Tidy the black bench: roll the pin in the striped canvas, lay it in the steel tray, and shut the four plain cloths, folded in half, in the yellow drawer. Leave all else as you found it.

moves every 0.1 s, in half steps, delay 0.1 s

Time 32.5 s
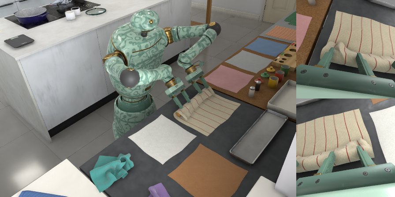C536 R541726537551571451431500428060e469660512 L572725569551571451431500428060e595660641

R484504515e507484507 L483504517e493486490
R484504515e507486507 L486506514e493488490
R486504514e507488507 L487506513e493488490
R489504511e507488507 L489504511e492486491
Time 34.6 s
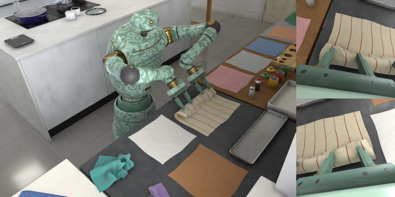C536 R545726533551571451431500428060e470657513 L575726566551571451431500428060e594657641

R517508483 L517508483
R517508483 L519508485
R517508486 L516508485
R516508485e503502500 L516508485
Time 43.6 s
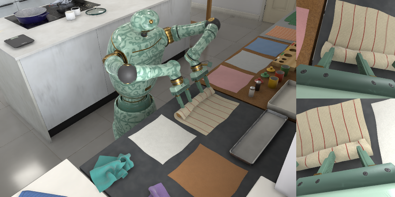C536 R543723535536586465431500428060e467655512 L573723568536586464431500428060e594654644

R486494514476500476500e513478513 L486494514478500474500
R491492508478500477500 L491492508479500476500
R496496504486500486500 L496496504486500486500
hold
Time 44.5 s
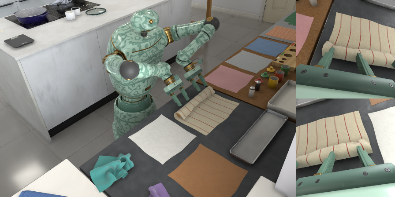C536 R540723538551571451431500428060e470651515 L570723571551571451430500428060e592651641

R506518494 L504516496
R504516496 L503516497
R504512496 L503512497
R506504494 L506504494
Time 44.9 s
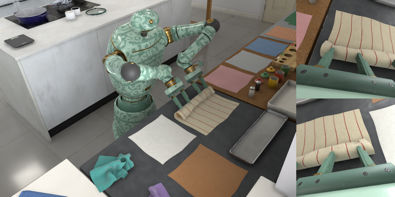C536 R541726537551571451431500428060e471654514 L571726570551571451431500428060e592654639

R509502489 L510500490
R511502486 L513498487
R513500487 L511496489
R513500487 L511498489
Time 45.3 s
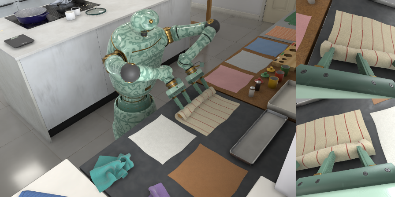C536 R543726535551571451431500428060e471655514 L573727568551571451431500428060e593655640

R511502489 L511498489
R506502492 L507500493
hold
hold
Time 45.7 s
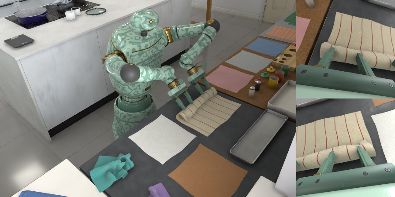C536 R545726533551571451431500428060e470655513 L575726566551571451431500428060e593655640

hold
hold
R507502493496500496500 L507502493496500496500
R513502487493500493500e511498506 L513502487493500493500e494494491
R514504486492500491500e520482514 L514504486492500491500e485480484
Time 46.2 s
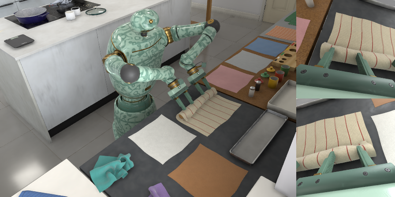C536 R546726533552570451431500428060e471655513 L576726566552569450431500428060e593655640

R514506486492500491500e528470526 L516506485490500493500e475468477
R516508487492500491500e535452539 L513508485490500493500e462452464
R514510486492500491500e542440554 L514510486492500491500e448444456
R513510485494500494500e539448554 L516512487494500494497e447454457
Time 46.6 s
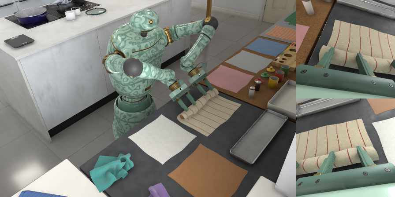C536 R549725530557562446431500428060e476648519 L579725562557562446431500428060e587647635

R513510485497502497500e532464544 L516514487496500499490e458468468
R513510485e521484524 L514514489e478488483
R511508486500500500500 L514510489500500500510
R511508486 L513510490
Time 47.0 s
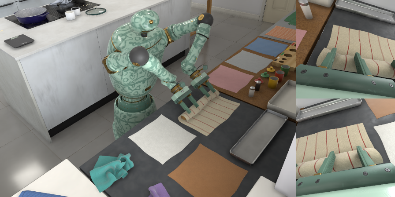C536 R553727526559557443431500428060e482640528 L582727559559557443431500428050e579640628

R511508486 L513510487
R514508486 L513510487
R514508486 L513508487
R513508487 L513510487
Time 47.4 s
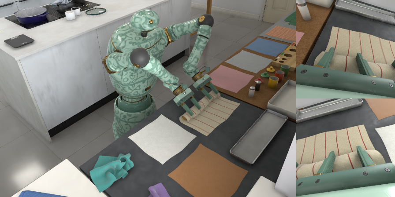C536 R555728523559557443431500428060e483642527 L585728556559557443431500428060e580642627

R513508487 L513510487
R513508487 L513508487
R514510486e504506499 L513510487
R514510486 L514510486
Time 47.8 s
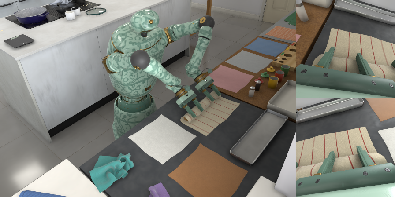C536 R558729520559557443431500428060e483645526 L588729553559557443431500428060e581644627

R514508486 L516508487
R513506487 L513506487e499504493
R513506487 L513508487500500500500
R513506485 L513508487500500500497
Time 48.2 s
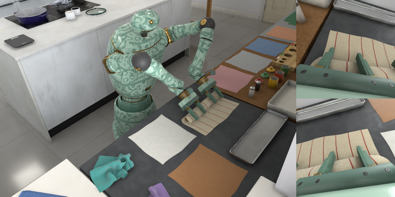C536 R562731517559558443431500428060e484647526 L592731550559557443431500428060e581646626

R513506487 L514506489500500500490
R507504493 L507504493
L503500497500500500509
hold
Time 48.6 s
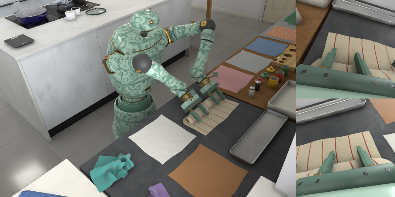C536 R564732515559558443431500428060e485649525 L594732548559558443431500428050e582648625

R500500500
L499500501
hold
hold
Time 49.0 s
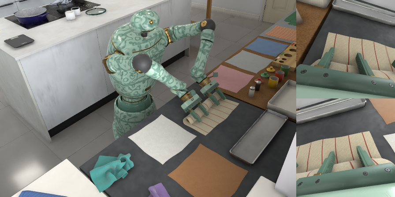C536 R564732515559558443431500428060e485649525 L594732548559558443431500428060e582648625

R500494500 L500494500
R500488500 L500488500
R501480499 L501480499
R500476500 L500474500
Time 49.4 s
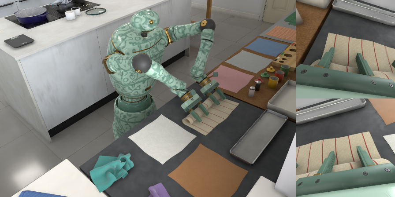C536 R564732514559558443431500428060e484648525 L594732548559558443431500428060e582648626

R493472507 L493472507
R483470517 L483472514
R476472524e489468511 L476472521e489472508
R473478527 L473476527e487468510
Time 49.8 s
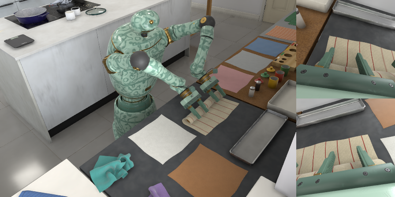C536 R563726516559558444431500428060e482644525 L593726549559558443431500428060e581644628

R474486525 L473486527
R476492524 L476492524
R477498522 L476498521
R480498520 L480498520
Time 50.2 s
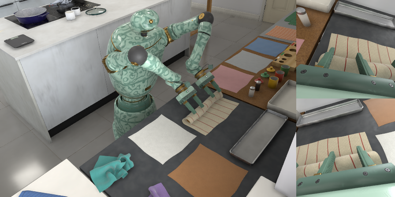C536 R557723521559558443431500428060e480639527 L587723555559558443431500428060e579639630

R483498517 L483498517
R489498511 L489498511
R494498506 L494500506
hold
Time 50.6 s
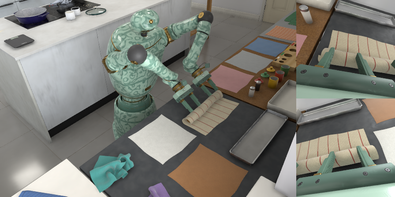C536 R554723525559558443431500428060e480638528 L584722558559558443431500428060e579637630

L499500501
hold
R499500501
R499504501 L499502501
R499508501 L497506503
R500512500 L497512503
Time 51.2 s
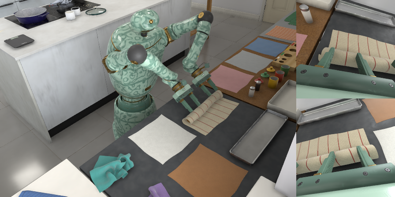C536 R554723525559558443431500428060e480638528 L584723558559558443431500428060e579637630

R499512501 L497514503
R499512501 L497512503
R500508500 L499508501
R506502494499500499500 L506502494499500499500e494504491
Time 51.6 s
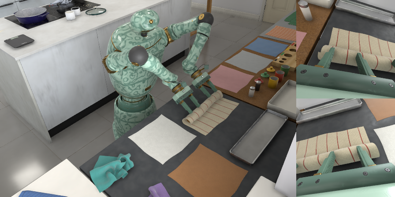C536 R554726525559558443431500428060e481640527 L583726559559558443431500428060e579639629

R513502487e504502501 L513498487497500497500
R517502483499500499500e506502503 L517498483
R517502483496500499500 L520500483499500499500
R517504483 L519504482497500497500e500504494
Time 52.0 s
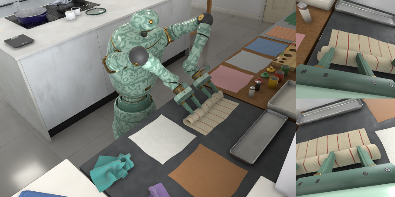C536 R556725523560556443431501428060e482641527 L585725556560556443431500428060e579640628

R516506482499500499500 L519506482e497504491
R514508483499500499500e511504506 L517508483499500499500e494506489
R516510485e514500511 L517512483e493504487
R516512485500500500500e511506506 L519514485e497510489
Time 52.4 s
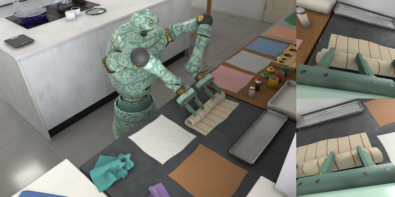C536 R560725519561553441431500428060e484642528 L589725553561553442431500428060e578640626

R514512483 L517516483e503516492
R516512485 L516516485e511522497
R516512485e500522486 L516512485
R516512485e497526483 L516512485e516522502
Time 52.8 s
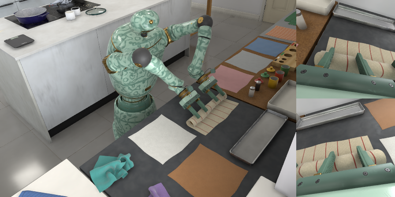C536 R564727515561553441431499428060e485645527 L593727548562553441431500428060e579643625

R516510485e497522486 L516512485500502500500e518524502
R516510485e502520490 L519512485e513522502
R516510485e500518492 L517510486e510518499
R516508485e500520489 L516510485e510520502
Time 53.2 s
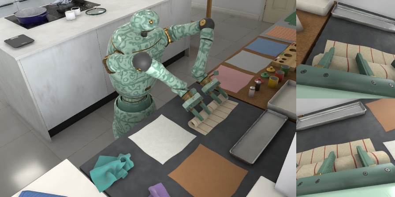C536 R567728512561553441431499428060e485648526 L597728545561553441431500428060e581647625

R516510485e499524487 L516510485e510522499
R517510483e499526487 L517510483e511524500
R516510485e499524487 L516510485e511528500
R516508485 L517510486e509524497
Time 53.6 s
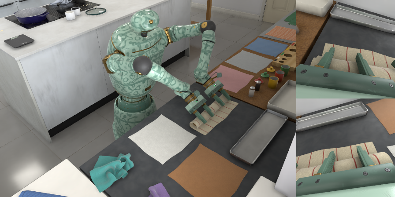C536 R571730509561553441431499428060e485652524 L600730542561553441431500428060e583651625

R516508485 L517510486e504518496
R516508485 L517510483e500516492
R516508485 L517510483
R516508485 L516510485
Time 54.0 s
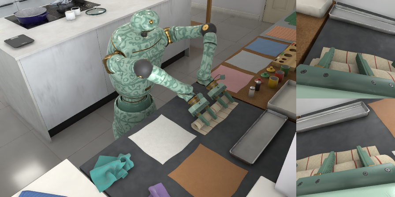C536 R574731505561553441431500428060e486656523 L604731538561553441431500428060e584655624

R516506485 L516508487
R510498490 L510500490
R504490496 L504492496
R501480499 L501482499
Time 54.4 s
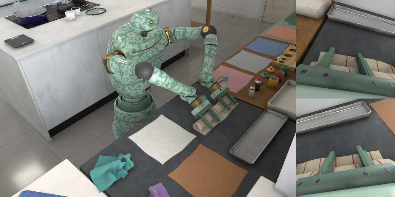C536 R577733502561553441431500428060e487658523 L607732535561553441431500428060e584657623

R499476501 L500476500
R494474506 L494474506
R489474511 L487476513
R480476520 L480476520
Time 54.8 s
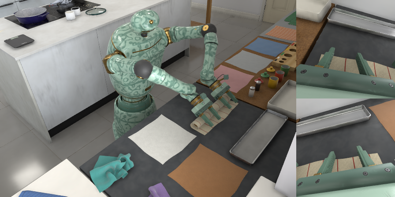C536 R577728502561553441431500428060e485654523 L607728536561553441430500428060e584653625

R474476525e487468504 L474476525e494470511
R471480528 L471480528e494470511
R471484528 L471486528e496476510
R474492525 L474492525e499482507
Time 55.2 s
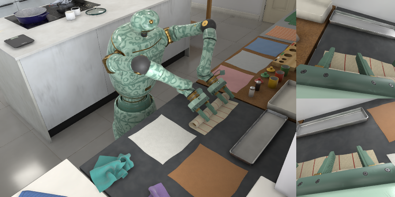C536 R572723507561553441431500428060e483649523 L602724540561553441430500428060e583648627

R477496522 L474494522e493484504
R476498521 L476498521
R477500520 L477500520
R484500515 L484498515
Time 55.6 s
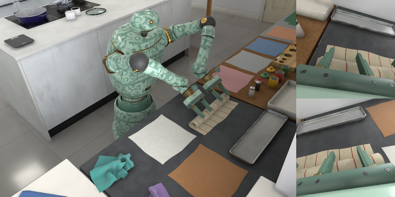C536 R567722512561553441431500428060e481646524 L597723545561553441430500428060e582645629

R489498511 L489498511
hold
R497500503 L497500503
hold
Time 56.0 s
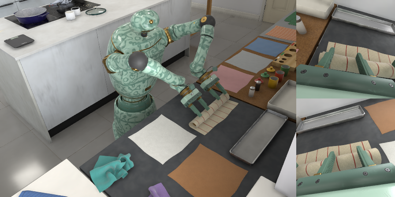C536 R564722514561553441431500428060e481645524 L594722548561553441430500428060e582644629

hold
R497502503 L496502504
R493506507 L493506507
R490510510e507496507 L490510510e492496491
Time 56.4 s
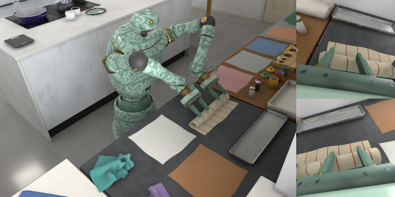C536 R564723514561553441431500428060e481645524 L594723548561553441430500428060e582644629

R489512511e508492511 L487512513e489494489
R489510511e513488516 L487512513e485490487
R493508507e514488517 L493508507e485492487
R503506497e510496510 L503506497e492498491
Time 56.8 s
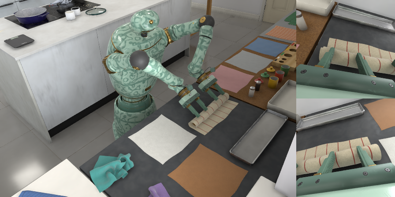C536 R562725517561553441431500428060e483644526 L592725550561553441430500428060e580643627

R514506486e506504503 L513504487e500502497
R519504482 L519504482
R519504482 L520506480
R520506483 L520506483
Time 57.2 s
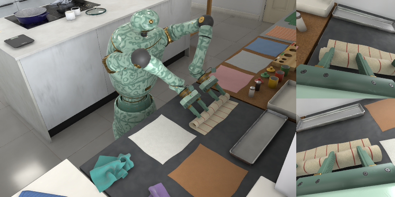C536 R564725515561553441431500428060e484643527 L594725548561552441430500428059e579642626

R519506482e500524486 L520508483e513518502
R517504483e496524484 L517508483e517524503
R517504483e497522486 L516506485e514524503
R517504483 L516506485e511522500
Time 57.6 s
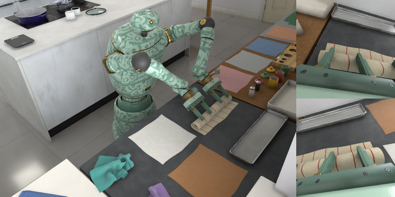C536 R568726511561553441431500428060e484647525 L598726544561553441431500428060e581646626

R516506485 L516508485e506520494
R516506485 L516508485e501514493
R516506485 L516508485
R516508485 L516510485
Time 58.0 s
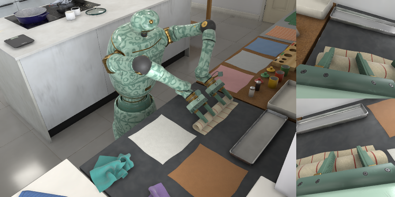C536 R572728507561553441431500428060e485651524 L601727541561553441431500428060e583650626

R517508483 L516510485
R516506485 L516510485
R516506485 L516512485
R516508485 L516512485
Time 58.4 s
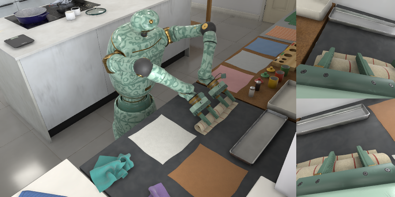C536 R575729504561553441431500428060e486654523 L605729537561553441431500428060e583653624

R517506486 L514510486
R510500490e499516493 L510502490e508518503
R504490496e490508490 L504494496e511510509
R501480499e490498493 L501484499
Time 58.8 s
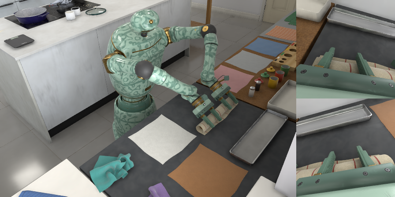C536 R579730501561553441431500428060e487658523 L608730534561553441431500428059e584656624

R499474501e493488499 L499474501
R489474508 L490472510
R481476518 L481476518
R474480525 L474480525
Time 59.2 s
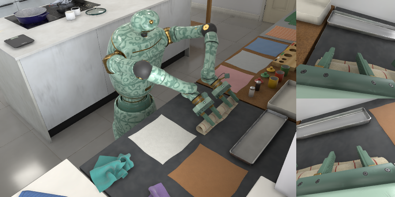C536 R578726501561553441431500428060e485656522 L608726535561553441430500428060e585654625

R470482529 L470484529
R469490531 L469488528
R471494528e493480504 L471494528
R477498522 L477498522
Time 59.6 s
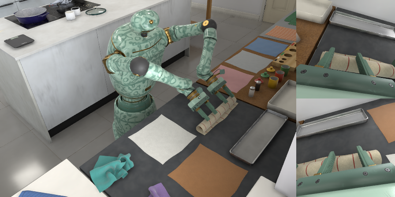C536 R572723507561553441431500428060e482651521 L602723540561553441430500428060e585649629

R483498517 L483500517
R490500510 L490500510
hold
hold
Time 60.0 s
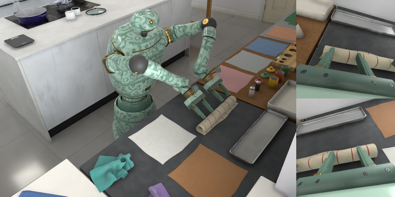C536 R568722510561553441431500428060e481648522 L598723544561553441430500428060e584648630

hold
R500504500 L501502499
R501508499 L501506499
R503512497 L503512497
R503512497 L504514496
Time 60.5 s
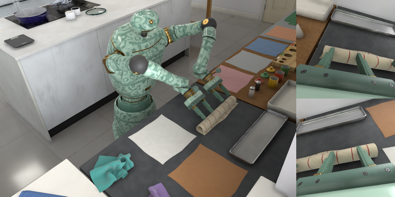C536 R569723510561553441431500428060e481649522 L598723544561553441430500428060e585648629

R503510497 L504512496
R503508497 L503506497
R509506492 L509502492e497502494
R516504485 L516500485e497502494
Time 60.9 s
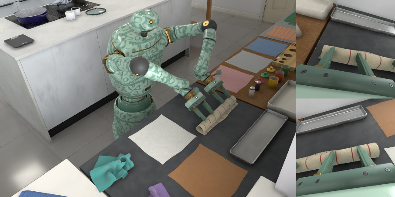C536 R569725510561553441431500428060e482651522 L599725543561553441431500428060e585650628

R519504482 L519502482
R519506482 L519504482
R519508482 L519506482
R517510480e508508503 L520508480
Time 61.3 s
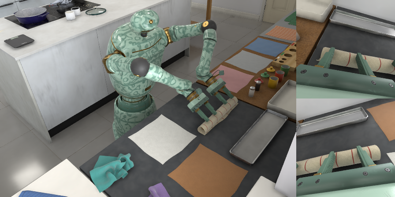C536 R573725506561553441431500428060e483653522 L603725540561552441431500428060e585651627

R516512482 L519512482
R517512483 L517514483
R516512485 L516514485
R516514485 L516516485
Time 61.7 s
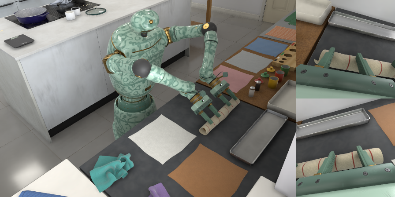C536 R577726502561552441431500428060e485655522 L607725536561552441431500428060e585654626

R516514485 L514516486
R514512483 L514516486
R514514483 L516516485e494514486
R516514485 L516516485
